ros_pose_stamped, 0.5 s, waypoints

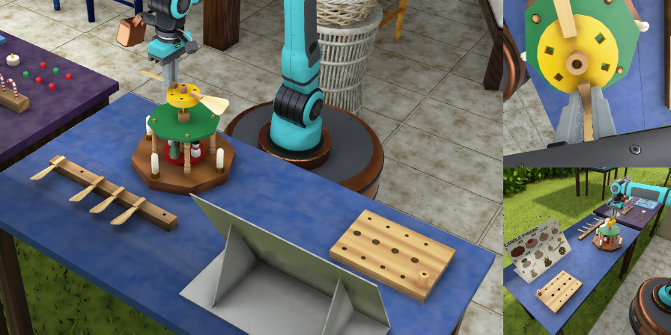R 698 -41 244, 0 -1 -100, 100 -3 0, 11. Camera 1942 958 1230, -67 -40 -62, -54 84 5
pose: {position: {x: 0.6985, y: -0.0405, z: 0.2444}, orientation: {x: 0.717, y: 0.697, z: -0.003, w: 0.005}}
gripper: {position: 0.0110}

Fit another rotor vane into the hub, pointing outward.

pose: {position: {x: 0.6984, y: -0.0402, z: 0.2413}, orientation: {x: 0.717, y: 0.697, z: -0.003, w: 0.006}}
gripper: {position: 0.0220}
